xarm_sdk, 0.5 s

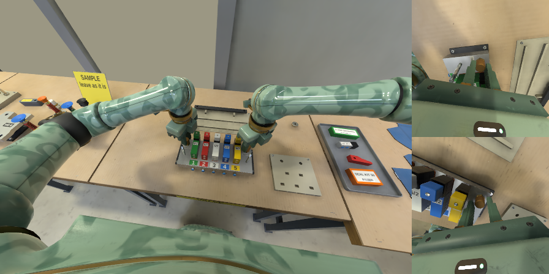R 436 -113 65, 0 0 -100, 59 -80 0, 29. L 439 121 65, -1 0 -100, 94 -35 -1, 21. Base. Camera 156 9 496, 57 7 -82, 13 -99 0
right.set_servo_cartesian([436.4, -112.8, 64.6, -179.8, -0.1, 36.5])
right.set_gripper_position(221)
left.set_servo_cartesian([439.0, 120.9, 64.7, -179.6, 0.0, 69.7])
left.set_gripper_position(159)
base.move(0.0, 0.0, 0.0)

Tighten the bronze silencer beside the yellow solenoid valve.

right.set_servo_cartesian([436.8, -112.7, 65.1, -180.1, -0.2, 35.2])
right.set_gripper_position(0)
left.set_servo_cartesian([439.6, 120.0, 64.0, -179.8, 0.1, 69.6])
left.set_gripper_position(4)
base.move(0.1, 0.1, 0.0)
